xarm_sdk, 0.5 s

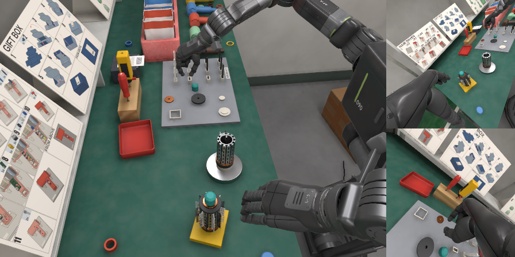R 589 -302 162, 9 0 -100, 100 -4 9, 6, tips 15 31 124, 16 62 126, 6 44 74, -10 40 66, -21 39 60. L 436 350 333, -9 -15 -98, -86 50 0, 96, tips 15 12 123, 21 -106 124, 4 -106 125, -13 -107 122, -28 -104 102. Base. Camera 594 593 840, -1 -67 -74, -100 6 -3
right.set_servo_cartesian([589.1, -301.7, 162.4, 175.1, 0.0, 87.9])
right.set_gripper_position(56)
right.move_thumb(15.1, 31.5, 124.4)
right.move_index(15.5, 62.0, 125.6)
right.move_middle(6.3, 43.5, 73.7)
right.move_ring(-10.1, 40.2, 65.9)
right.move_little(-21.1, 39.0, 59.7)
left.set_servo_cartesian([436.3, 350.5, 333.3, 179.9, -10.2, -120.1])
left.set_gripper_position(850)
left.move_thumb(15.1, 12.0, 123.1)
left.move_index(21.1, -105.7, 124.2)
left.move_middle(4.0, -106.2, 125.3)
left.move_ring(-12.5, -106.9, 121.5)
left.move_little(-28.1, -104.4, 102.2)
base.move(0.0, 0.0, 0.0)

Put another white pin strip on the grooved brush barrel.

right.set_servo_cartesian([632.3, -417.5, 145.3, 175.1, -0.3, 82.5])
right.move_thumb(15.0, 31.3, 124.4)
right.move_index(15.3, 61.2, 125.6)
right.move_middle(6.6, 43.6, 74.1)
right.move_ring(-10.3, 40.2, 65.5)
right.move_little(-20.7, 39.1, 59.9)
left.set_servo_cartesian([436.3, 350.2, 333.3, 179.9, -10.3, -120.1])
base.move(0.0, -0.1, 0.0)
